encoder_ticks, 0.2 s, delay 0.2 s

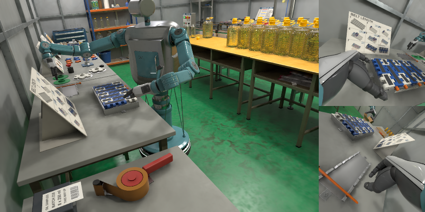R joints 68 55 -22 50 86 -99 -73, 534 -505 951, 0 0 -100, 50 87 1, 10, tips 15 29 124, 15 65 126, 7 43 74. L joints 62 32 -22 55 101 -87 -7, 583 222 954, -43 -73 -53, -86 50 1, 72, tips 15 12 123, 15 -106 124, 6 -44 74. Torso joints 255. Base. Camera 1374 877 1365, -75 -49 -43, -51 85 -8
2826,2676,1797,2622,3028,924,1215,10,15,29,124,15,65,126,7,43,74,2752,2415,1797,2670,3202,1054,1973,72,15,12,123,15,-106,124,6,-44,74,255,0,0,2048

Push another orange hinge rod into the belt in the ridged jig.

2823,2678,1798,2629,3030,924,1219,11,15,29,124,15,65,126,6,44,74,2749,2418,1799,2675,3203,1055,1974,72,16,12,123,15,-106,124,6,-43,75,255,30,-10,2003
